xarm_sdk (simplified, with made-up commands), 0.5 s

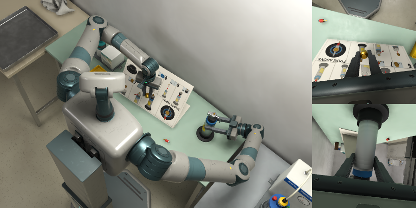R 584 -211 136, -32 89 -34, -94 -34 0, 57. L 463 138 173, 0 1 -100, -35 94 0, 24. Base. Camera -309 -488 1761, 41 30 -86, 67 -74 7
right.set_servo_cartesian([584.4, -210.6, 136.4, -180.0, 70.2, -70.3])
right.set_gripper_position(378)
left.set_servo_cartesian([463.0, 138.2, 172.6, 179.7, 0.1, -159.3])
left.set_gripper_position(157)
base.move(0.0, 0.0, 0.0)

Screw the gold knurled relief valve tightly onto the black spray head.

right.set_servo_cartesian([584.5, -211.1, 136.2, -179.9, 70.2, -70.2])
right.set_gripper_position(295)
left.set_servo_cartesian([504.6, 15.0, 233.7, 179.9, 0.1, -125.3])
left.set_gripper_position(69)
